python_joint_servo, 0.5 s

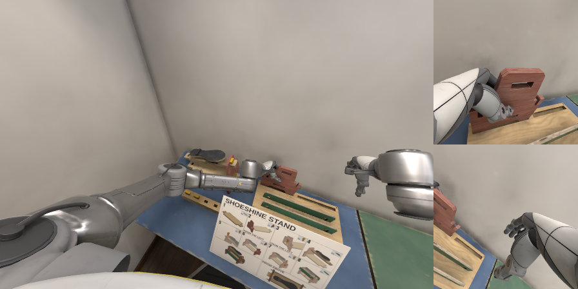R joints 93 92 -126 139 28 -65 96, 510 -420 332, -5 -25 -97, 98 -21 0, 82, tips 11 2 133, 25 100 136, 6 100 135, -11 100 131. L joints 49 11 -79 72 11 -24 107, 613 -228 132, -15 -69 -71, -98 21 0, 10, tips 16 -34 134, 25 -60 136, 6 -61 135, -11 -61 131. Torso joints 923. Base. Camera 136 13 804, 69 15 -71, 20 -98 0
right.servo_j([1.618, 1.612, -2.195, 2.423, 0.482, -1.132, 1.668])
right.gripper.move(0.082)
right.move_thumb(0.011, 0.002, 0.133)
right.move_index(0.025, 0.100, 0.136)
right.move_middle(0.006, 0.100, 0.135)
right.move_ring(-0.011, 0.100, 0.131)
left.servo_j([0.849, 0.184, -1.386, 1.252, 0.188, -0.425, 1.873])
left.gripper.move(0.010)
left.move_thumb(0.016, -0.034, 0.134)
left.move_index(0.025, -0.060, 0.136)
left.move_middle(0.006, -0.061, 0.135)
left.move_ring(-0.011, -0.061, 0.131)
torso.move(0.923)
base.move(0.000, 0.000, 0.000)

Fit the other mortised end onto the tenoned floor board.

right.servo_j([1.616, 1.609, -2.195, 2.422, 0.480, -1.132, 1.672])
right.move_thumb(0.011, 0.001, 0.134)
right.move_middle(0.007, 0.100, 0.135)
right.move_ring(-0.012, 0.101, 0.132)
left.servo_j([0.900, 0.397, -1.322, 1.626, 0.243, -0.714, 2.003])
left.gripper.move(0.000)
left.move_thumb(0.017, -0.055, 0.127)
left.move_index(0.023, -0.048, 0.131)
left.move_middle(0.006, -0.055, 0.133)
left.move_ring(-0.011, -0.057, 0.130)
